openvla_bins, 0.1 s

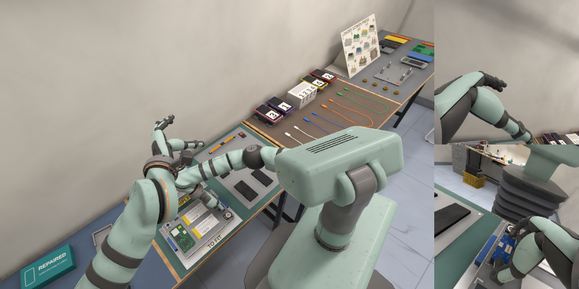R 5 250 1006, 38 41 83, 64 53 -56, 29, tips 13 12 91, 14 69 92, 5 37 53. L -74 -30 553, 57 -33 76, 74 60 -30, 81, tips 13 10 103, 18 -89 104, 3 -89 105. Base. Camera 942, -7 -68 -73

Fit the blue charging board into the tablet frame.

128 129 128 128 128 126 43 128 128 128 128 128 128 128 128 128 128 128 128 128 128 128 255 128 128 128 128 128 128 128 128 128 128 128 128
